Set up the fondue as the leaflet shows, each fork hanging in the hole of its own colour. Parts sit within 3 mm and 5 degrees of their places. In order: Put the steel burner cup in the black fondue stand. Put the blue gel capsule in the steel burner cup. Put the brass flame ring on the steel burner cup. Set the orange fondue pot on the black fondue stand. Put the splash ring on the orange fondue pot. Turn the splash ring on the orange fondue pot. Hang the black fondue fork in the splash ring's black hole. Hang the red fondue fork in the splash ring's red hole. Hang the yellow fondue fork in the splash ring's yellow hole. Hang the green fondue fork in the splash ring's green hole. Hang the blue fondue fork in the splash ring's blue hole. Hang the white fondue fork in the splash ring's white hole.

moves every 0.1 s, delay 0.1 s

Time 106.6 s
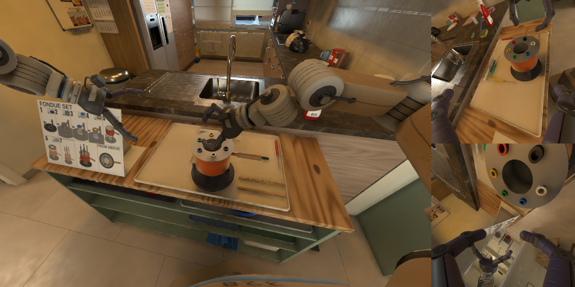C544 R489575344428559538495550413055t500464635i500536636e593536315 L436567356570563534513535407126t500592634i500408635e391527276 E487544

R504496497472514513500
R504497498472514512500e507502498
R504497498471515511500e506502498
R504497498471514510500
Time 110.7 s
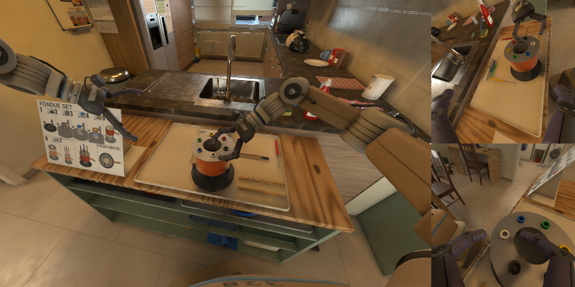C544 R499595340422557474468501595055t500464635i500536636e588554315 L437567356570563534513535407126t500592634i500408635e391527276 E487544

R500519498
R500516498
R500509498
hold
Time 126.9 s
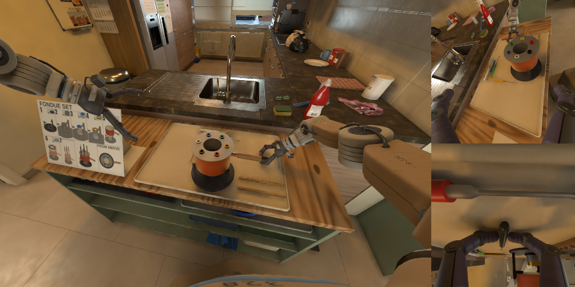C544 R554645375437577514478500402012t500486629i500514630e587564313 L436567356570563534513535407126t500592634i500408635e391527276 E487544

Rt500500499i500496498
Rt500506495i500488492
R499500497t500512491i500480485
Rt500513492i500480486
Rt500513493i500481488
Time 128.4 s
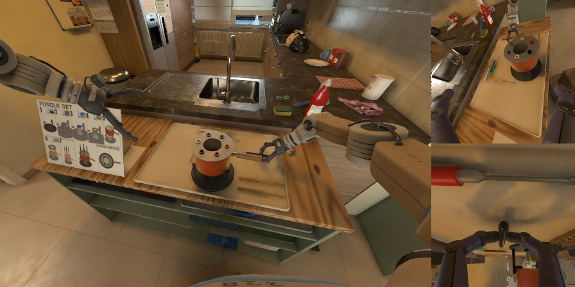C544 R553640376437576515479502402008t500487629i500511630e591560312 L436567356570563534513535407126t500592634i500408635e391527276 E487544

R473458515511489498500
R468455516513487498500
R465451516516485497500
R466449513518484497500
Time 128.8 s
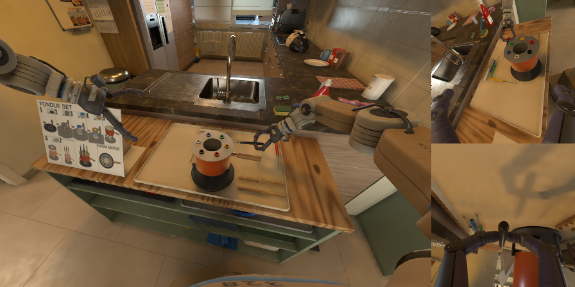C544 R543624382437576517493516402008t500487629i500511630e589551315 L436567356570563534513535407126t500592634i500408635e391527276 E487544

R468447509519484496500
R469446504520483495500
R469444499521481495500
R472445492522480494500
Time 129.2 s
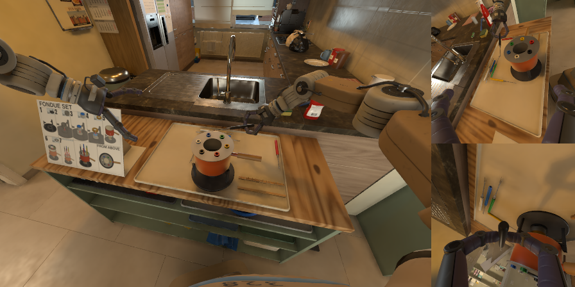C544 R530603387437574522518542411008t500487629i500511630e588540316 L436567356570563534513535407126t500592634i500408635e391527275 E487544

R475447487523480493500
R479450482524479493500t500507496i500489493
R481452477524479492500t500506496i500490494
R483456473524479491500t500507496i500488493
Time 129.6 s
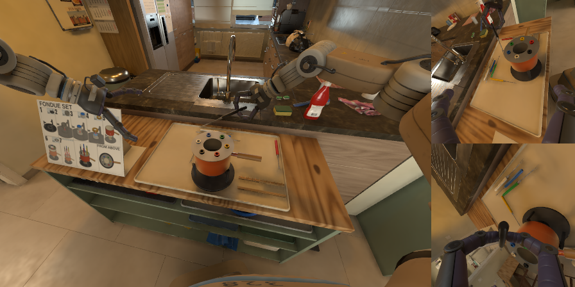C544 R519581384437573528546564438008t500487629i500511630e591528314 L437567356570563534513535407126t500592634i500408635e391527276 E487544

R486461470523479490500i500489493e509474489
R488466468524479490500
R489470466523480490500t500506497i500490494
R489475465523480489500t500507496i500488493
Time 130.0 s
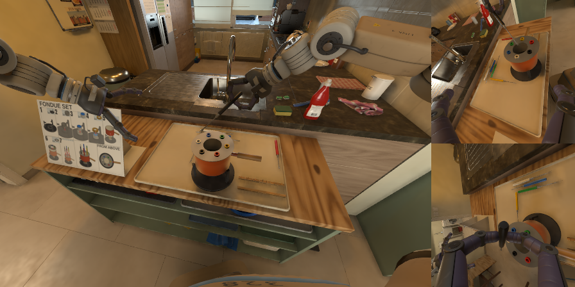C544 R513565372438570535568570480008t500487629i500511630e597518309 L437567356570563534513535407126t500592634i500408635e391527276 E487544

R487478465523480488500t500506497i500490494
R485482467523480487500t500507496i500489493
R483485468523480486500t500506497i500490494
R479488470523481486500
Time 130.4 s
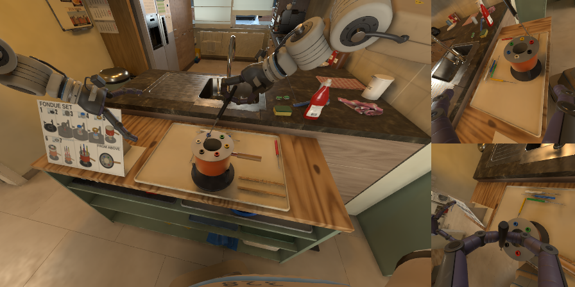C544 R507556359439568541579556524008t500487629i500511630e599511305 L436567356570563534513535407126t500592634i500408635e391527276 E487544

R474490473523481486500
R468493478522481485500
R464495482521482485500
R466499486517485487500
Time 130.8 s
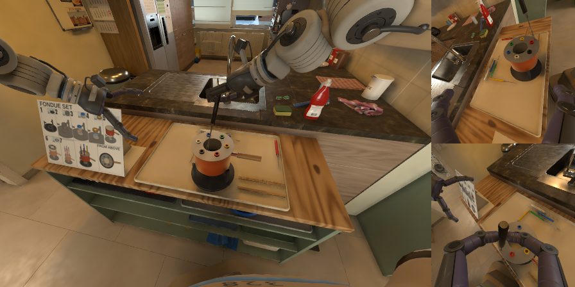C544 R497552349442566547576525559008t500487629i500511630e591503305 L436567356570563534513535407126t500592634i500408635e391527276 E487544

R472503491513489490500
R483505495508494495500
R493505498504497498500
R499502499
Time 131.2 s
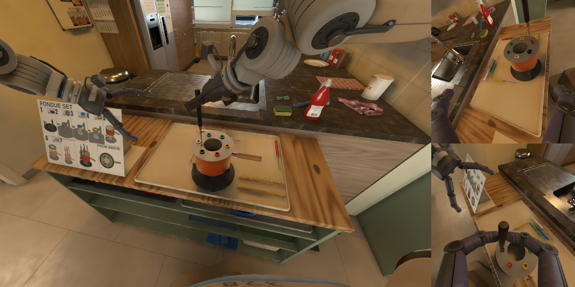C544 R485553345444565550567501574008t500487629i500511630e579499306 L437567356570563534513535407126t500592634i500408635e392527276 E487544

hold
hold
hold
hold
hold
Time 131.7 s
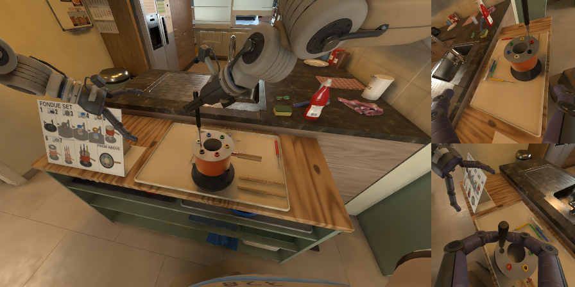C544 R485554345443565550566500575008t500487629i500511630e578499306 L437567356570563534513535407126t500592634i500408635e391527276 E487544

hold
R502499499
R503499500
hold
R501499499
hold
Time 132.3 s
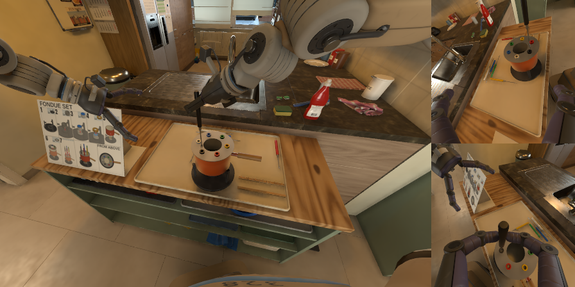C544 R485554345443565550566500575008t500487629i500511630e579499306 L437567356570563534513535407126t500592634i500408635e391527276 E487544

hold
R501500499
R501501500
R500503501
R500503501
R500504500e497501501
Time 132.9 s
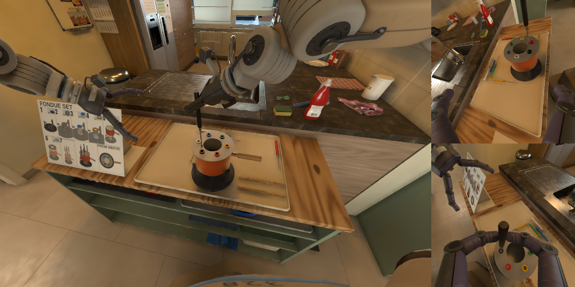C544 R485555346443565550566500575008t500487629i500511630e578500307 L437567356570563534513535407126t500592634i500408635e391527276 E487544

R500504499
R501504499
R501504499
R501504499
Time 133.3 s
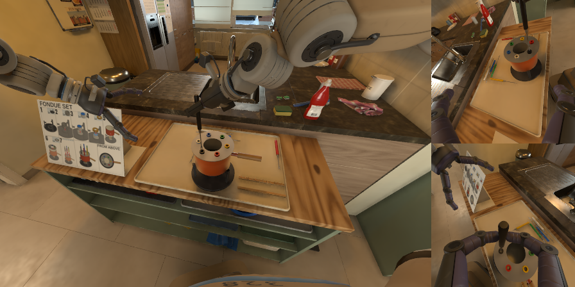C544 R485558346443565550566500575008t500487629i500511630e578500307 L437567356570563534513535407126t500592634i500408635e391527276 E487544

R501503499
R501502498
hold
hold
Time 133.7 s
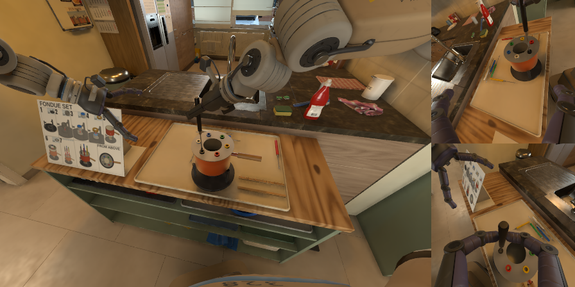C544 R485559346443565550566500575008t500487629i500511630e578501308 L437567356570563534513535407126t500592634i500408635e391527276 E487544

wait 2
R500503499501500500500
R501509499
R501518498
R501524497501500500500
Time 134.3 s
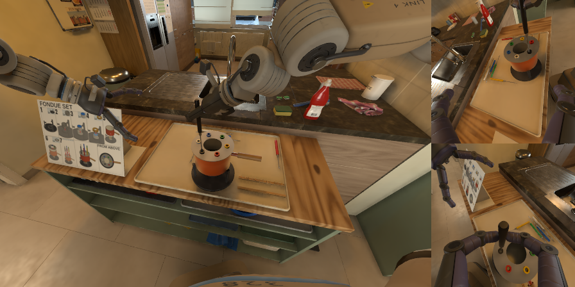C544 R485561346443565551566499575008t500487629i500511630e578502309 L437567356570563534513535407126t500592634i500408635e391527276 E487544

R501528497
R501528497501500501500
R502525498
R501520498
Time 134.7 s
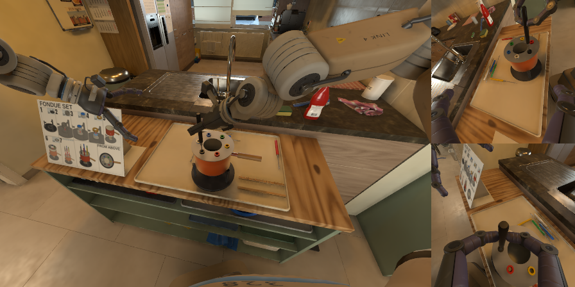C544 R485573346443564551566499575008t500487629i500511630e577509312 L437567356570563534513535407126t500592634i500408635e391527276 E487544

R501515498
R501513498
R501508499
R501505499
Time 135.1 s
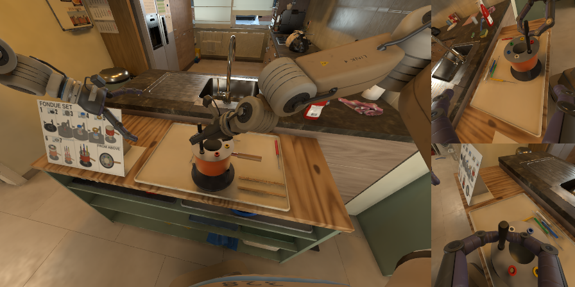C544 R485581346443564552566499575008t500487629i500511630e576514315 L437567356570563534513535407126t500592634i500408635e391527276 E487544

hold
hold
hold
hold
hold
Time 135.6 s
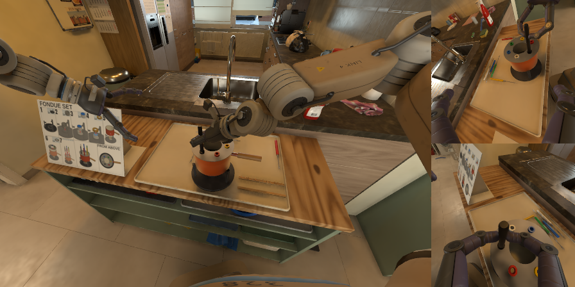C544 R485582346443564552566499575008t500487629i500511630e576516315 L437567356570563534513535407126t500592634i500408635e391527276 E487544

Rt500503498i500495497
Rt500501500i500499500
Rt500498500i500502500
Rt500495500i500504500
Rt500493501i500507500
Rt500494500
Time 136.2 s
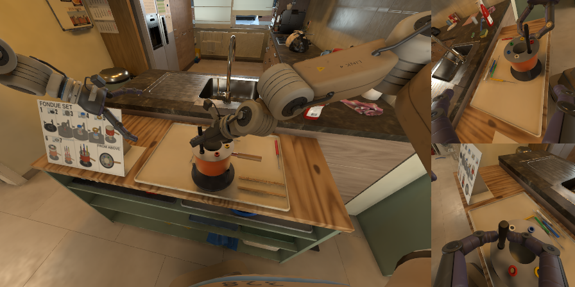C544 R485582346443564552566499575014t500483630i500514630e576516315 L437567356570563534513535407126t500592634i500408635e391527276 E487544

Rt500498500
hold
hold
hold
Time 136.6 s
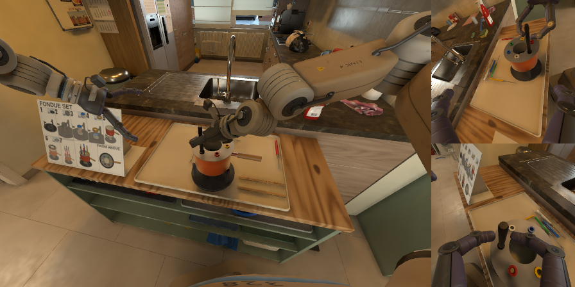C544 R485582346443564552566499575023t500480630i500519631e576516315 L437567356570563534513535407126t500592634i500408635e391527276 E487544

hold
hold
hold
hold
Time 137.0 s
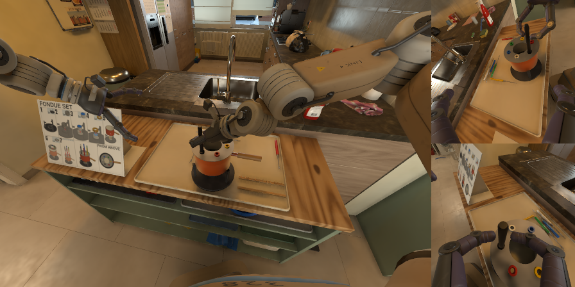C544 R485582346443564552566499575023t500480630i500519631e576516315 L437567356570563534513535407126t500592634i500408635e391527276 E487544

hold
R502498498
R503496496
R506492493
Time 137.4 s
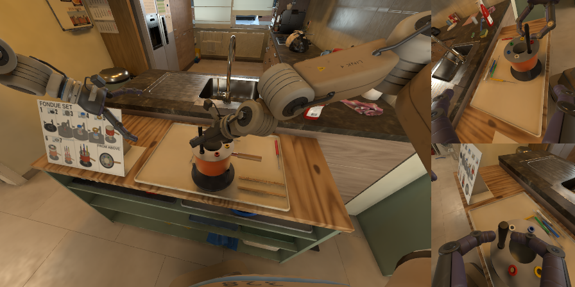C544 R486582345443564552566499575023t500480630i500519631e577515315 L437567356570563534513535407126t500592634i500408635e391527276 E487544

R510489491
R516489491
R522490493t500504500i500496500e520494493
R530496502t500505498i500493497e531502492
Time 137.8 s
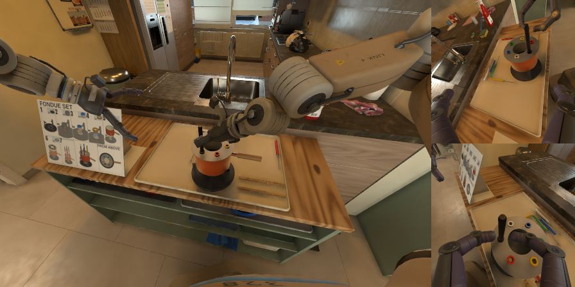C544 R491579342443564552566499575023t500480630i500519631e580513313 L437567356570563534513535407126t500592634i500408635e391527276 E487544

R537505512t500504500i500496500
R544514521500501500500t500505498i500493496
R548519526500503499500t500500501i500500501
R550522528500507497500t500502499i500494498
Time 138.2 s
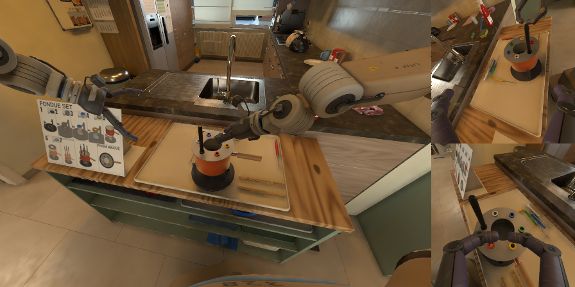C544 R506582348444564552567499574010t500486629i500513629e596517309 L436567356570563534513535407126t500592634i500408635e391527276 E487544

R548523528500512495500t500498501i500503502e520514492
R545523527499517494500t500499501e506506498
R545524527498521492500e497503503
R544525527498523491500i500502501e487502509
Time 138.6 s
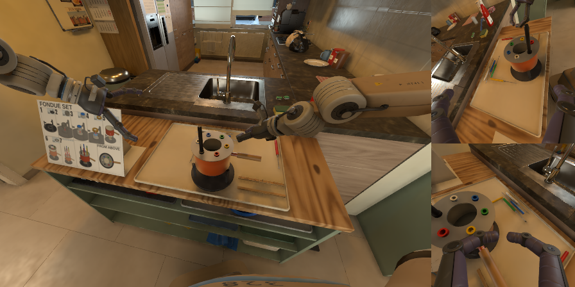C544 R527593361459568561580495560012t500485630i500514630e607524306 L436567356570563534513535407126t500592634i500408635e391527276 E487544

R544526527497523492500e484503511
R544527527496523492500
R543527527495522493500
R543528526495522494500
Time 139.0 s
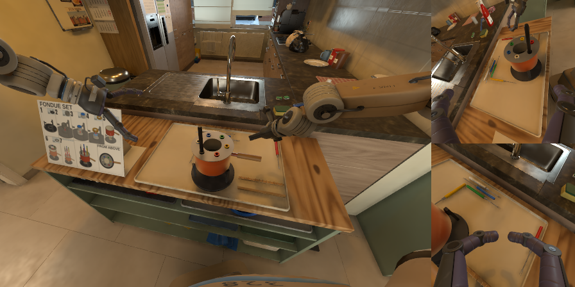C544 R546605373487575565594487533014t500485630i500515631e603526309 L436567356570563534513535407126t500592634i500408635e391527276 E487544

R541528526495522495500
R538526524495520496500
R536525522494518496500
R533523520495517497500
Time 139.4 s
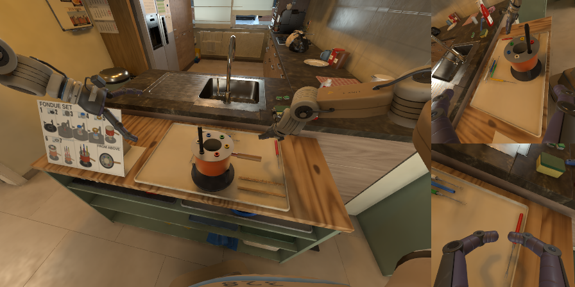C544 R565617384511580559598482505014t500485630i500515631e596531313 L436567356570563534513535407126t500592634i500408635e391527276 E487544

R528521518496515498500
R524519515496512499500
R521519513497511499500
R515518509498508499500
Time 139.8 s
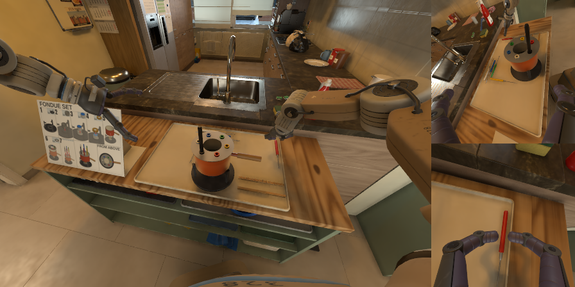C544 R577627391524584549597480487014t500485630i500515631e587539317 L436567356570563534513535407126t500592634i500408635e391527276 E487544

R510516505499505500500
R505512502
R502509500500501500500
R500504498
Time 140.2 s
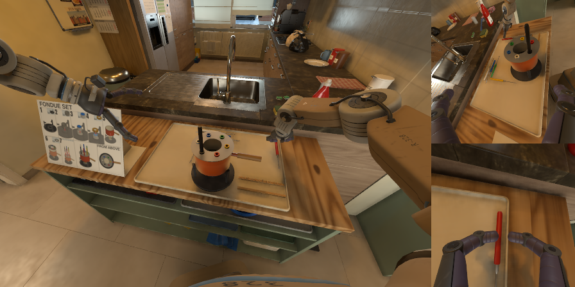C544 R581634394527585546596479481014t500485630i500515631e581545318 L436567356570563534513535407126t500592634i500408635e391527275 E487544

hold
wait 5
R499498498
hold
R499498497
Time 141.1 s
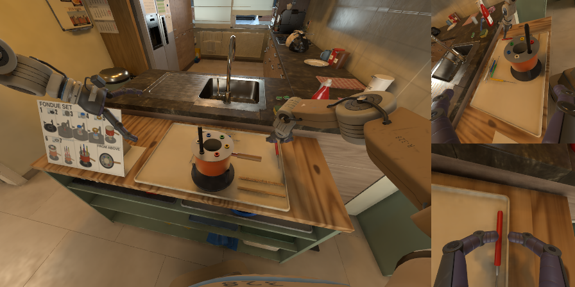C544 R581635394528585546596479480014t500485630i500515631e580547318 L436567356570563534513535407126t500592634i500408635e391527276 E487544

hold
hold
R499502498
R498507497
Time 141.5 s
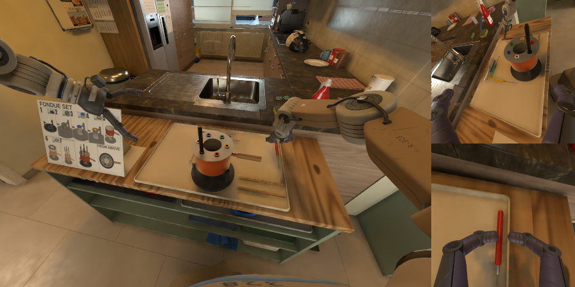C544 R581635394528585546596479481014t500485630i500515631e580547318 L437567356570563534513535407126t500592634i500408635e391527276 E487544

R498514497
R500517497500501500500
R500516497
R497510498
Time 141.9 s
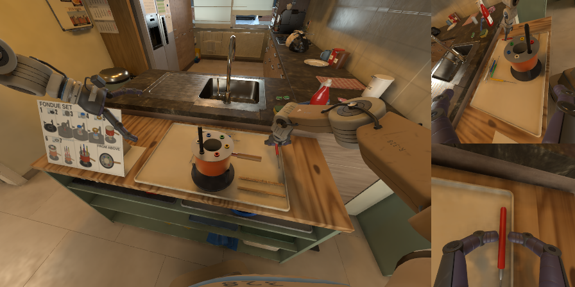C544 R580641393528585545596479480014t500485630i500515631e578551318 L436567356570563534513535407126t500592634i500408635e391527276 E487544

R495505499
R493502499
R494500499
R496500498
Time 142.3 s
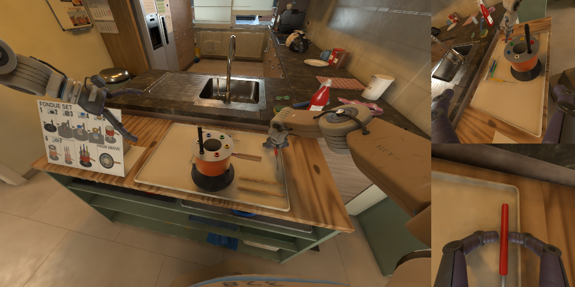C544 R578645394528585545596479480014t500485630i500515631e574554318 L436567356570563534513535407126t500592634i500408635e391527276 E487544

hold
hold
Rt500499501
hold
Rt500498501
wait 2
R500499498t500498501
Rt500503501i500495500
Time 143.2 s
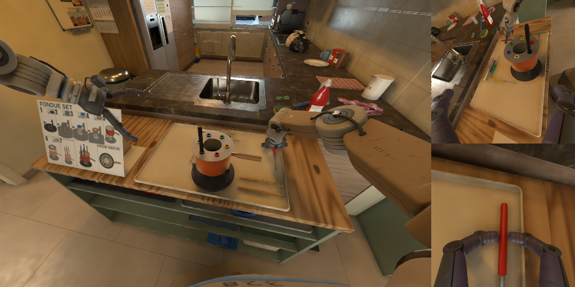C544 R577645394528585545596479480013t500485629i500515631e573555318 L436567356570563534513535407126t500592634i500408635e391527276 E487544

Rt500504501
Ri500495500
Rt500501499i500496498
R501500497t500506495i500487491
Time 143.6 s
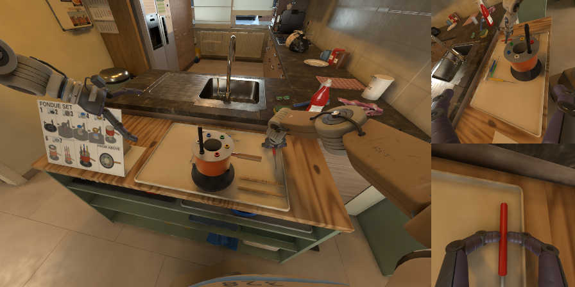C544 R577645394528585545596479480008t500488630i500513631e573555318 L437567356570563534513535407126t500592634i500408635e391527276 E487544

Rt500511491i500479485
Rt500514491i500477484
hold
Ri500476484
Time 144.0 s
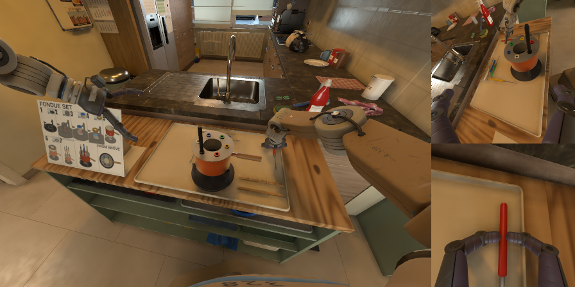C544 R577645394528585545596479480008t500488629i500512630e573555318 L437567356570563534513535407126t500592634i500408635e391527276 E487544

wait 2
R501497497
R501495497
R501490498t500513491i500478485
R500485498500500501500t500510494i500484490
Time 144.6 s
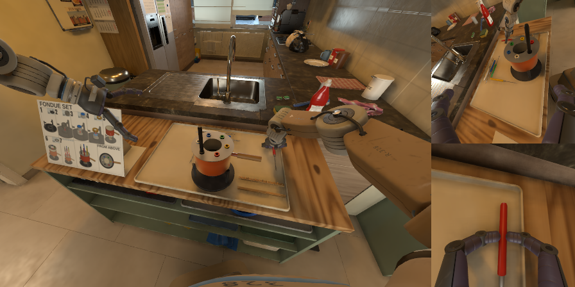C544 R577645394528585545596479480008t500488630i500512631e573555318 L436567356570563534513535407126t500592634i500408635e391527276 E487544

R497483495499502506500t500507496i500489494
R495484492498505511500
R491486488496508517500
R487488485495511523500i500489493
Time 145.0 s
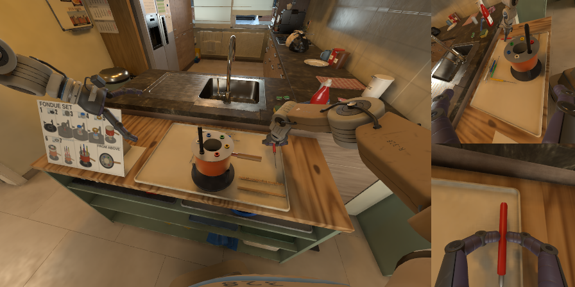C544 R576639392523587543596486477008t500487630i500512631e579549318 L437567356570563534513535407126t500592634i500408635e391527276 E487544

R485487483494514528500t500509495i500487492
R484483483493515529500t500510493i500484490
R484477482491516530500t500512492i500482488
R484472482490516529500t500513491i500480486
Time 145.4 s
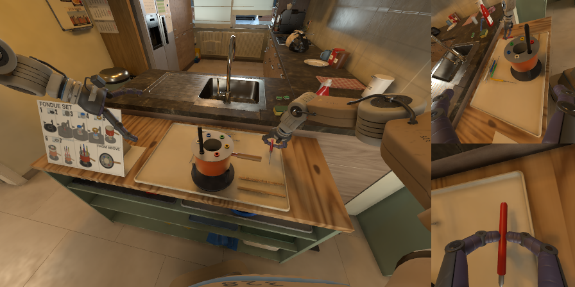C544 R569634386496594534589519459008t500487630i500512631e591546315 L436567356570563534513535407126t500592634i500408635e391527276 E487544

R485467481490517529500t500514490i500478484
R486463481489518528500t500515489i500477483
R488460480487518527500t500516489i500476483
R489458480485517526500
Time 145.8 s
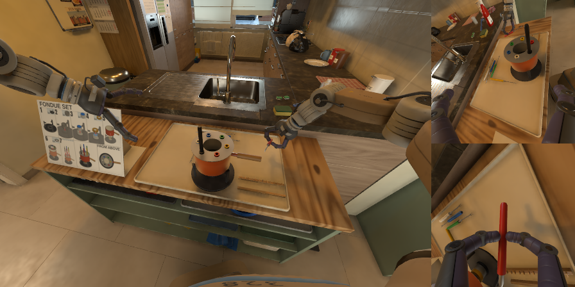C544 R562621379465590526563543435008t500488630i500512631e603543309 L436567356570563534513535407126t500592634i500408635e391527276 E487544

R490456479484517526500
R492455479483518525500
R493454478481518524500
R494455479479517523500
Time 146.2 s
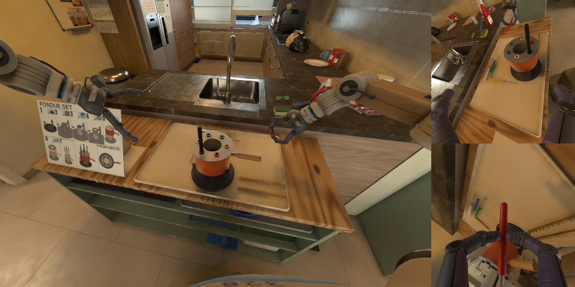C544 R558603371441578521527544414007t500488630i500512631e613542303 L436567356570563534513535407126t500592634i500408635e391527276 E487544

R494458479477516521500
R494461480476516520500
R493465481475515519500
R493469482474515517500
